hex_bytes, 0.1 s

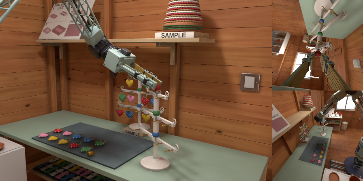R 75 148 1031, 74 43 -52, 58 -1 81, 27. Base. Camera 510, 0 17 99, 100 -1 0

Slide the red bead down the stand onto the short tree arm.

82D801813800800800EA4800800800
